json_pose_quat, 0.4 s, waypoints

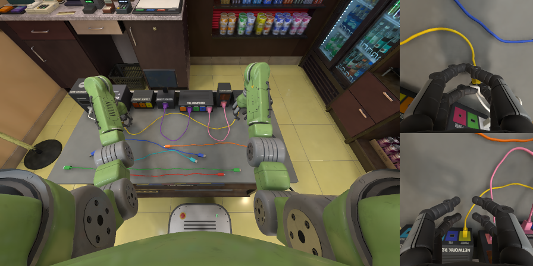R 589 -221 68, -2 0 -100, -5 100 0, 21, tips 18 -18 147, 18 19 147, -18 19 147, -18 -18 147. L 567 407 27, 1 0 -100, -53 85 0, 0, tips 19 3 146, 18 -6 147, -18 13 129, -18 17 147. Base. Head 0 58. Camera 103 1 673, 53 0 -85, 0 -100 0
{"right": {"position": [0.589, -0.221, 0.068], "rotation": [0.008, 0.025, -1.000, 0.001], "gripper": 0.021, "thumb": [0.018, -0.018, 0.147], "index": [0.018, 0.019, 0.147], "middle": [-0.018, 0.019, 0.147], "ring": [-0.018, -0.018, 0.147]}, "left": {"position": [0.567, 0.407, 0.027], "rotation": [0.003, -0.275, 0.962, 0.001], "gripper": 0.000, "thumb": [0.019, 0.003, 0.146], "index": [0.018, -0.006, 0.147], "middle": [-0.018, 0.013, 0.129], "ring": [-0.018, 0.017, 0.147]}, "base": [0.000, 0.000, 0.000], "head": [0.000, 1.012]}

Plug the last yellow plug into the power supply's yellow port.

{"right": {"rotation": [0.009, 0.025, -1.000, 0.001], "index": [0.018, 0.018, 0.147]}, "left": {"thumb": [0.018, -0.027, 0.124], "index": [0.018, 0.037, 0.112], "middle": [-0.018, -0.011, 0.143], "ring": [-0.018, 0.031, 0.146]}, "head": [-0.003, 1.011]}
